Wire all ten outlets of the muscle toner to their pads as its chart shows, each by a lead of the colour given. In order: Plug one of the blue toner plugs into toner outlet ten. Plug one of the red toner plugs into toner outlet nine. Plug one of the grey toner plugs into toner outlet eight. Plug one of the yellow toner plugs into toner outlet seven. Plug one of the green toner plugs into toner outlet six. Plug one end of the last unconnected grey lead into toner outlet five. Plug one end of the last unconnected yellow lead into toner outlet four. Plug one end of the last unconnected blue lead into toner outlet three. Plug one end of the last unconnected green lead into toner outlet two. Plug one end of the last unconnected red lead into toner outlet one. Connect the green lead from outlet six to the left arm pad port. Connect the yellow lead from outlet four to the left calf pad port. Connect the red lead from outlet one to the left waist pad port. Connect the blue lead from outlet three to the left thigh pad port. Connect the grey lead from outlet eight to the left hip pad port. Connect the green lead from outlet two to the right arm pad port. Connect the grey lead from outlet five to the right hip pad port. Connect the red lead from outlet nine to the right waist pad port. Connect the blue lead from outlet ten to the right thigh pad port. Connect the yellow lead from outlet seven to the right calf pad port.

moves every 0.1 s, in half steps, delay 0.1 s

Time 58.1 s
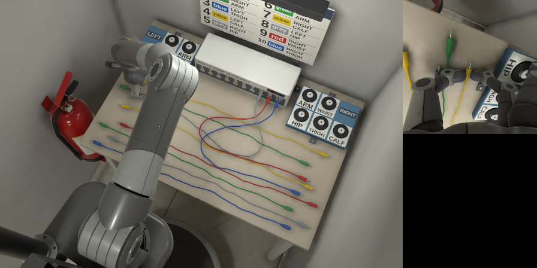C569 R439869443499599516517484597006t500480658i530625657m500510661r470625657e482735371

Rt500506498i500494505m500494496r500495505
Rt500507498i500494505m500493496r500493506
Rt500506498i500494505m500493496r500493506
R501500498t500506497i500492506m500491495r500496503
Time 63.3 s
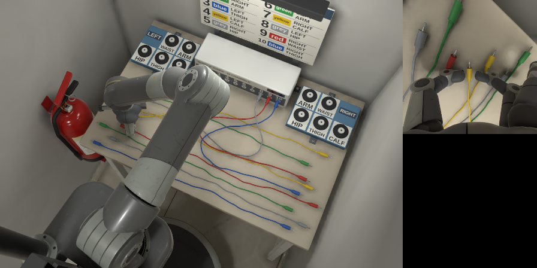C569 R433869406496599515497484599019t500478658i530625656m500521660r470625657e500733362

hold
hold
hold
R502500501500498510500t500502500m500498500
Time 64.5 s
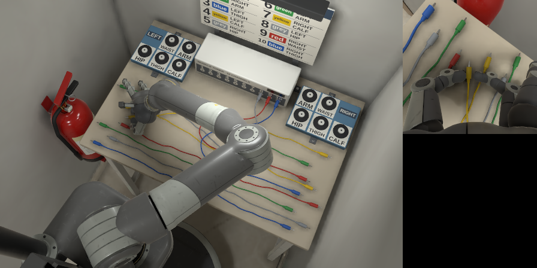C569 R434868406440580509495485599015t500480658i530625657m500518660r470625657e531768332

R503504503500496531500
R500506500499498517500t500506500m500496500
Rt500505500e497536482
R499506502t500505500m500495500
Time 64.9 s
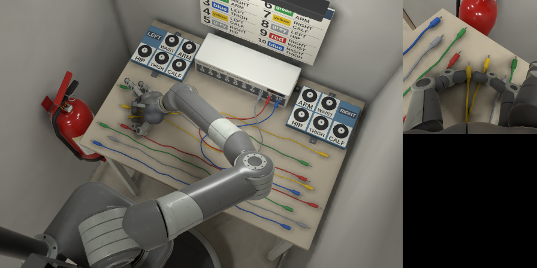C569 R434868406429570508495484599011t500482657i530625657m500516660r470625657e532780325

Rt500503500m500495500
Rt500503501
Rt500500499i500499501m500497498r500499501
Rt500504497i500494505m500490494r500494505
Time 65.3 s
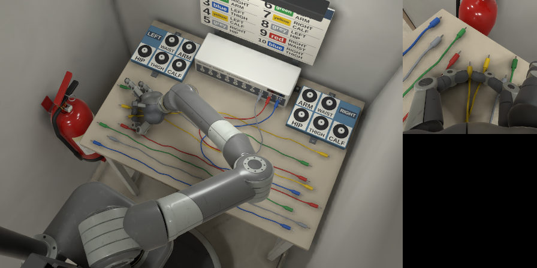C569 R434868406429570508495485599005t500485658i530625657m500513661r470625657e531783324

Rt500508494i500493506m500484489r500493506
Rt500510494i500492506m500482489r500492506
R500498500t500512493i500492506m500479486r500492506
R500492500t500513492i500492506m500478485r500492506e502506491
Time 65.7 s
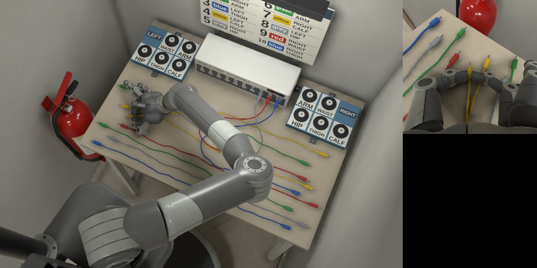C569 R434868407429570508495484599005t500485657i530617663m500513660r470618662e531783324

R503478500500502497500t500514492i500492505m500476485r500492505e506500489
R506460499496508492500t500513492i500492505m500478486r500492505e513470497
R514444501493516484500t500511494i500492505m500482489r500492505e516438505
R523434503489522478500t500513493i500492505m500480487r500492505
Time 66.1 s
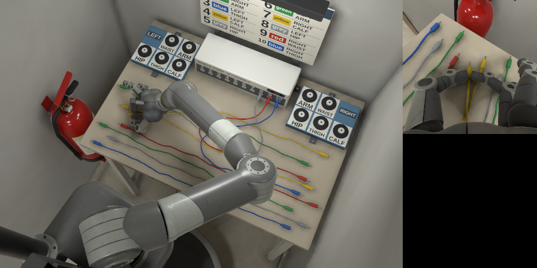C569 R435862407433573510499486599004t500485658i530607670m500512660r470608669e533780322

R529430503489528476500t500515491i500492505m500477484r500492505
R533432504489530473500i500494503r500491504
R536438504490532471500m500476484
R545444505491536470500r500495502
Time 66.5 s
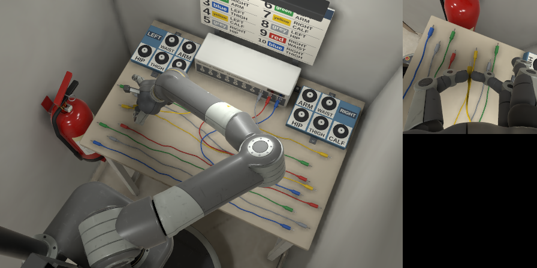C569 R444846408455587517522493597004t500485658i530597675m500512660r470596675e534745328

R553452505494538469500t500515490i500498501e463364516
R560466505497542469500e455378515
R566480505500544469500e446392518
R571492504503544468500e445410520
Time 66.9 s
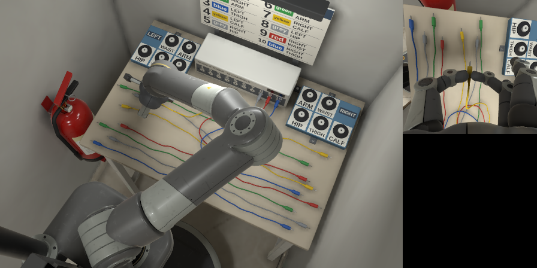C569 R455839409479595524546488588004t500485658i530596676m500512661r470594676e527723330

R576498505505546468500e447430521
R580500503508546471500e454450519
R584500502513546472500e462466518
R587506501517544470500e471484523
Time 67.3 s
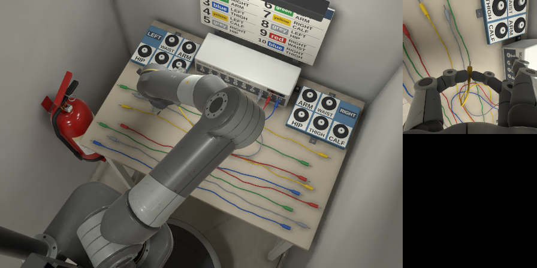C569 R473838410510595531569472566004t500485658i530595676m500512661r470594676e516707334

R591510502520544470500e480502528
R594518502523544472500e489520530
R595526500527542473500e495536535
R597530499530538473500e499548536
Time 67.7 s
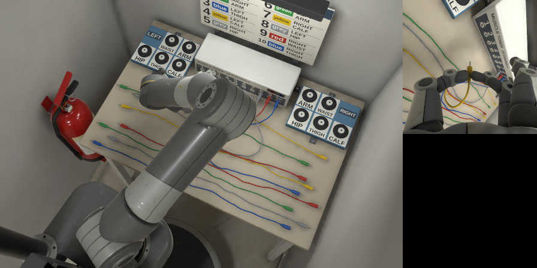C569 R497841410543582537578445530004t500485658i530595676m500512661r470594676e512708340

R598532500532536474500e505562535
R599534499534536474500e509572533
R601534497536534475500e512580530
R591534499532528477500e508576528
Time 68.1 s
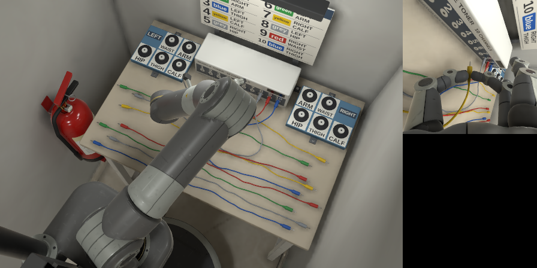C569 R517846411565565541572430497004t500485658i530595676m500512661r470594676e514718345

R578536502529522480500e511580522
R559540507523514485500
R541542510513508490500
R525538513
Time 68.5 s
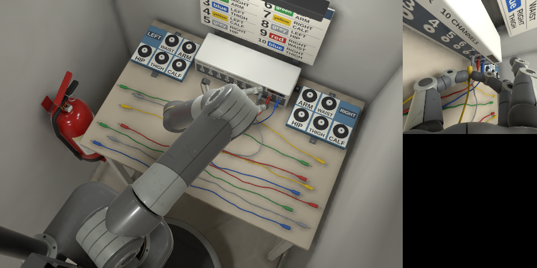C569 R533854413578547541560425472004t500485658i530595676m500512661r470594676e516736350

R513532516501502498500
R505520512
R505510507t500515491i500499500
R503504503t500511493i500498500m500481488r500498501
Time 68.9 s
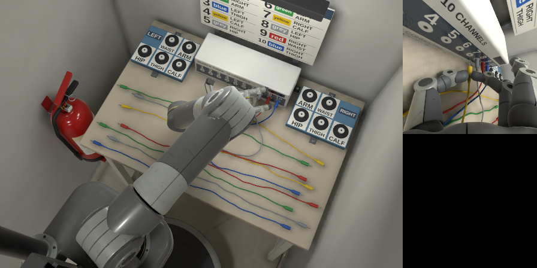C569 R535859416579546541559425471004t500485658i530595676m500512661r470594676e515741352

Rt500508495i500497501m500487492r500497502
Rt500507496m500488493r500498501
R500500500i500499500r500501500
Ri500501499
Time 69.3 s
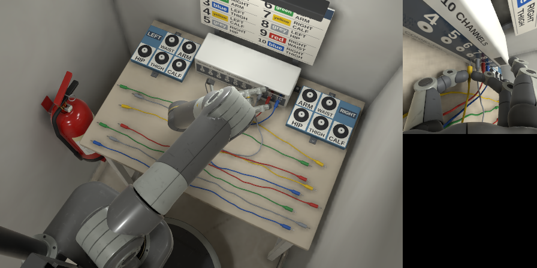C569 R535859416579546541559425471004t500485658i530592677m500512661r470592678e515741352

hold
hold
hold
hold
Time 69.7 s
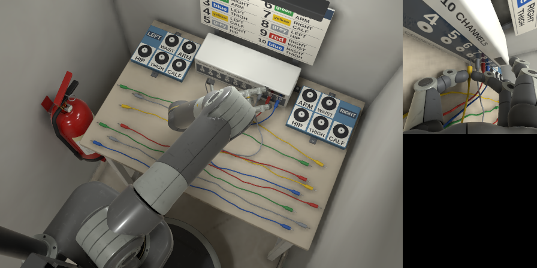C569 R536859416579546541559425471004t500485658i530593676m500512661r470594677e515741352

R502500504497502500500
R505500509497504500500
R504500514496504502500
R504500514496504502500
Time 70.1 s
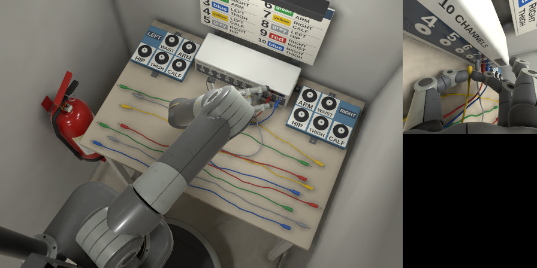C569 R536859417579547539559424471004t500485658i530593676m500512661r470594677e515741352

R505498512496504502500
R505500509
R504500508
R503500505
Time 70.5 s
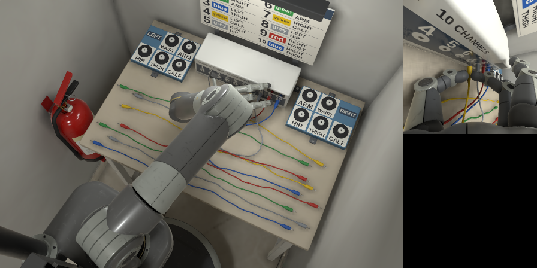C569 R537859420579549536559424472004t500485658i530593676m500512661r470594677e514741353

R502498504
hold
hold
hold
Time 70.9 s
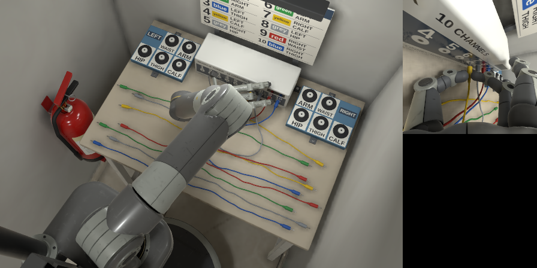C569 R538859420579549536559425472004t500485658i530593676m500512661r470594677e514741353

R503500503
R503500505
R504500508t500509495i500501500m500485491r500501499
R505500509t500510494m500483489
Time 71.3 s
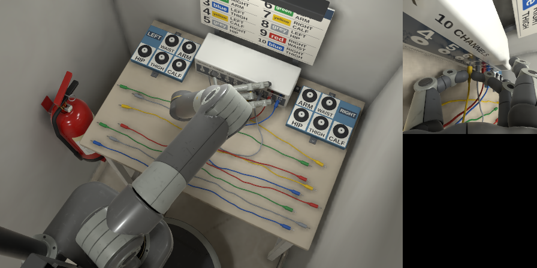C569 R538859421579549536559425472004t500485658i530594676m500512661r470594677e513741354

R505500509t500512493m500481488
R504500508t500513492m500479486
Rt500515491m500476484
Rm500475483
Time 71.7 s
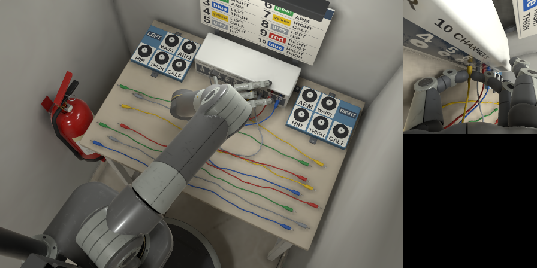C569 R538859421579549536559425472004t500485658i530595676m500512660r470595676e513741354

hold
Rt500515490
Rt500512493m500481488
R502500501t500504498m500493497
R501500498t500499500m500501500e507506495
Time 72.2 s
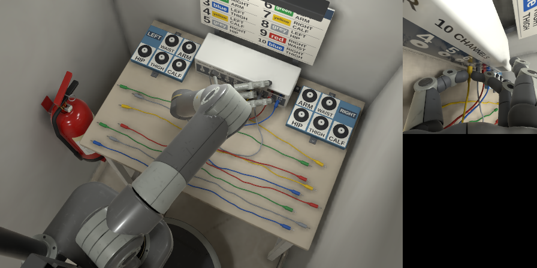C569 R538859422579549536559425472004t500485658i530595676m500512661r470595676e513741354

R500500497t500498500m500502500
Rt500496500m500504500
Rt500495500m500505500
R500500500i500514493m500505500r500514493
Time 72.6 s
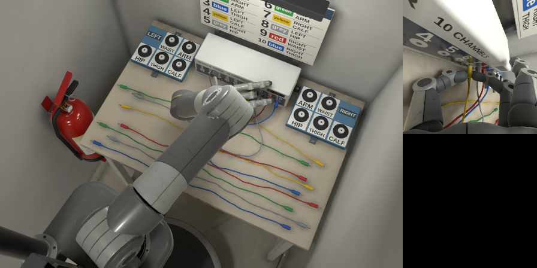C569 R538859421579549536559424472011t500482658i530595676m500516661r470595676e514742353

R503502497501498498500i500520489r500520489
R505504491504496498500i500522486r500520488
R504508488504494498500i500515489r500515489
R506506489504496498500t500505500i500512491m500495499r500512490
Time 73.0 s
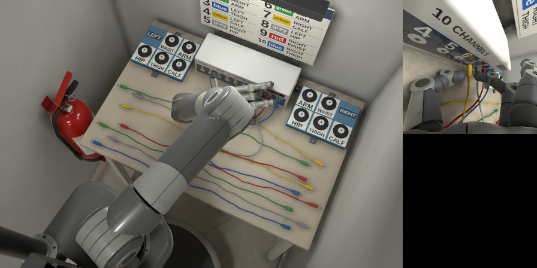C569 R539860420579548538559424472016t500480658i530616664m500519661r470615665e515742353

R504502495504498498500m500494499
R503500500t500505500
Rt500499500m500495500
Rt500502498i500499501m500495497r500499501
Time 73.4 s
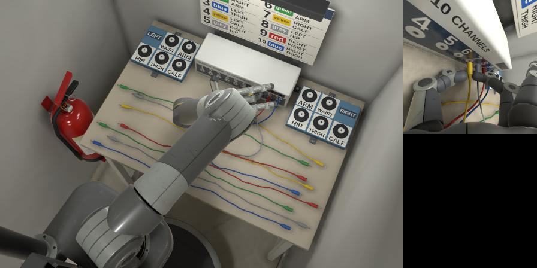C569 R539860419579546541559424471008t500483658i530624657m500514660r470624657e516743352

Rt500508494i500495504m500486491r500494505
R502500501t500515490i500493506m500479485r500493506
Rt500515490i500492506m500478485r500492506
Rt500516491i500492506m500477486r500492506
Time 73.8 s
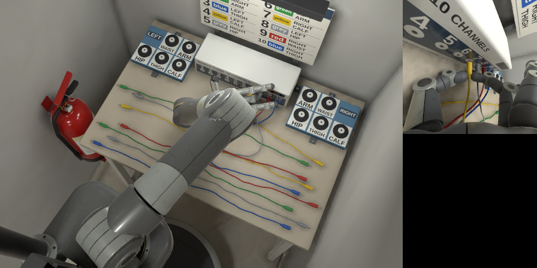C569 R540860419579546541559424471004t500484657i530619662m500512658r470619662e516743352

Ri500492506r500492506
R501498506i500492505r500492505
R503496513i500492505m500476485r500492505
R505496519i500492505r500492505
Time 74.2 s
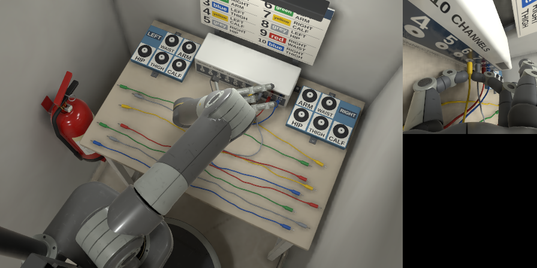C569 R539860419579546540559424471004t500485657i530608670m500512659r470608669e515743352

R508496525i500492505r500492505
R510496526i500492504r500492504
R508496522r500493504
R509494523i500496502m500476484r500494503
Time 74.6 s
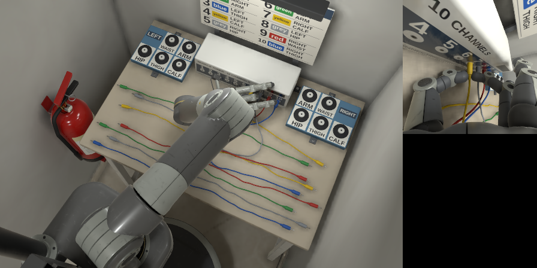C569 R540861421579547540559425471004t500485657i530598675m500512659r470598675e515744352

R508494525i500496502
R508494525
hold
hold
R504494514t500510495m500483491
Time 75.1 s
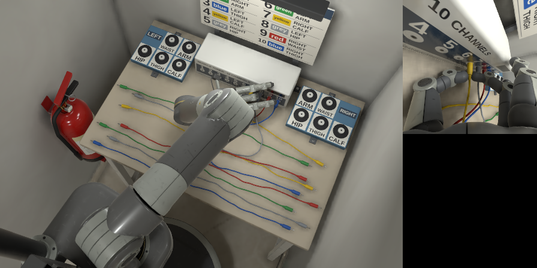C569 R540861421579547540559425471004t500485656i530595676m500512659r470595676e515744352

R501496506t500502499m500495498
R500496503t500499500i500501500m500501500
Rt500498500m500502500
Rt500497499m500504500
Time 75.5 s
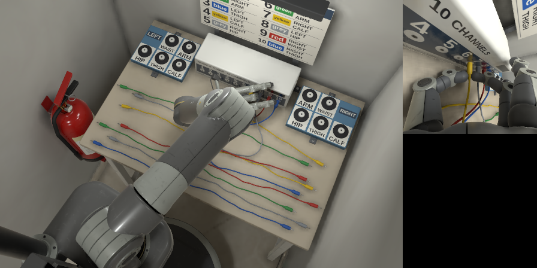C569 R540860421579546541559424471005t500484657i530595677m500512659r470595676e515743352

Rt500497500i500499500m500504500
Rt500497500
hold
Rt500499500m500499500
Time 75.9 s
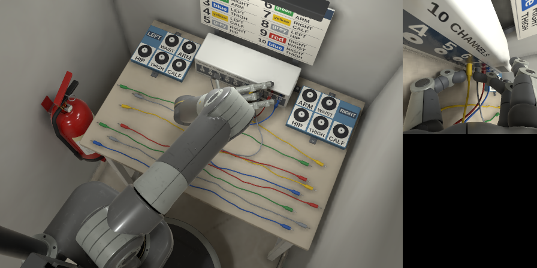C569 R540860421579546541559424471013t500480656i530595677m500517659r470595676e515743353

R496498499m500499500
R491494498t500501500
R488486496i500509496m500501500r500509496
R486478491502504504500t500501501i500517491m500502501r500517491
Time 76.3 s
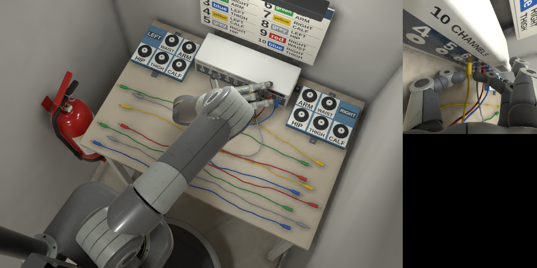C569 R539859421579546541559424471013t500480656i530597676m500516659r470597676e515742353

R493464484505510509500t500500501i500520487r500521487e512468482
R503452474507518514500i500518487r500517488
R520446462512526517500i500514490r500511492
R531446456515534523500i500509493r500508493
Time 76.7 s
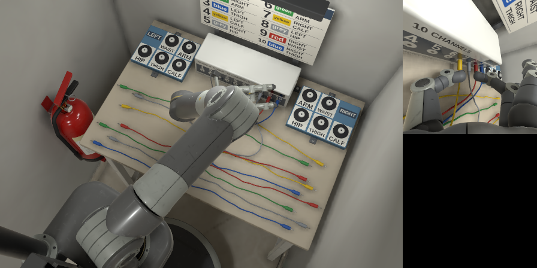C569 R538850416579551535561431462014t500480657i530618663m500518660r470618663e517735349

R539458449518540525500e527450448
R544474446518544525500i500502498r500504496e529466449
R544494443518546522500e524480458
R543506445518548520500i500501499r500505496e521494468
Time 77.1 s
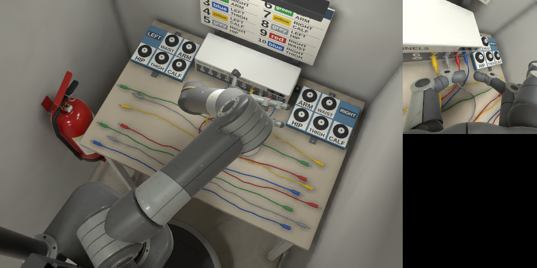C569 R548843403576562517554452431015t500480657i530624657m500518660r470620661e524723336

R541518443516550515500e520506475
R542522442515550513500r500504496e516510480
R542524442515550510500r500501499e514512483
R541522443515552507500r500501499e514514486
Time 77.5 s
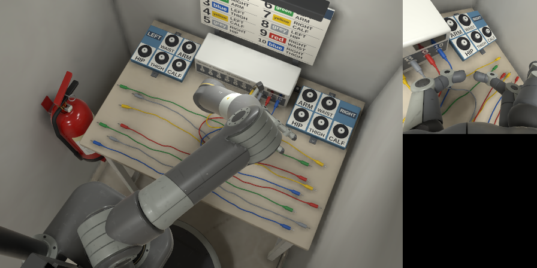C569 R557848389572569496528467410015t500480657i530624657m500518660r470624657e528725331

R540520445513552503500e512516492
R540520442513552500500e509518495
R540520442513552497500e507518498
R540518442509552495500e504518501
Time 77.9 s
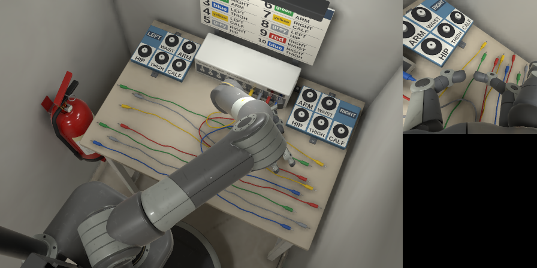C569 R565852378566572478494476403015t500480657i530624657m500518660r470625657e530727329

R535514451508546494500e503518503
R529512459506538492500e503518503
R520508470504528493500
R514504480501518496500
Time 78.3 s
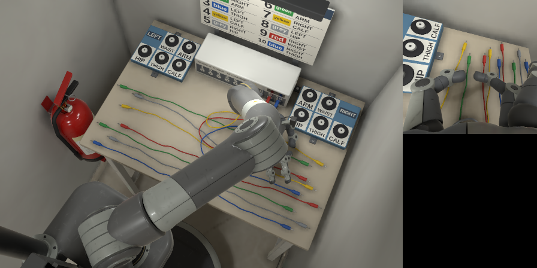C569 R572855366560570461460484410015t500480657i530624657m500518660r470625657e531732329

R506502492501508498500
hold
hold
R509510495
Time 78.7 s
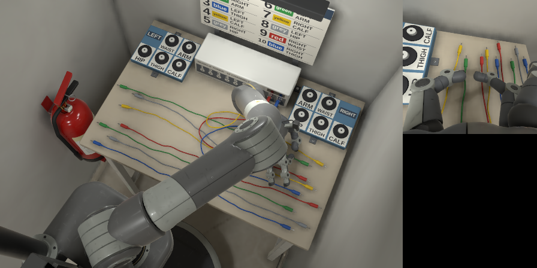C569 R573856365559570459456485411015t500480657i530624657m500518660r470625657e531732329

R522522489
R535534482500502500500
R544540481500502500500
R531540487e513542490
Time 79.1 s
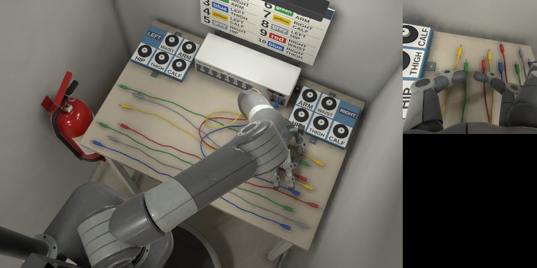C569 R579861362558570458455484412015t500480657i530624657m500518660r470625657e532736329

R516532493500500500500
R505520497
R500514500t500504500m500496500
R500508500t500505500
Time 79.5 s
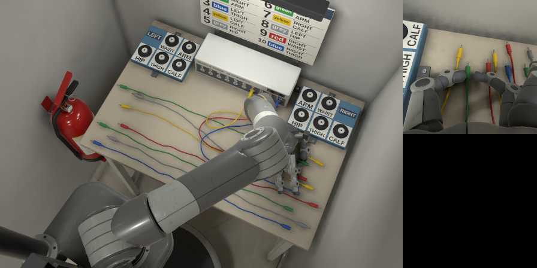C569 R582868361558570458455484412014t500480657i530624657m500518660r470625657e534743328

Rm500495500
Rt500504500m500495500
Rm500495500
R500502500t500499500m500499500
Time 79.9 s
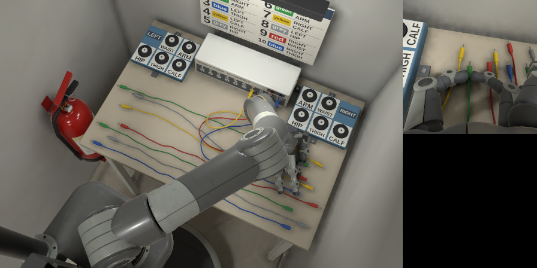C569 R583868361558570458455484412005t500484657i530624657m500512660r470625657e534744328

Rt500504498i500497502m500492496r500497503
Rt500508495i500493506m500486491r500493506
Rt500512494i500492506m500481488r500493506
Ri500492506r500492506
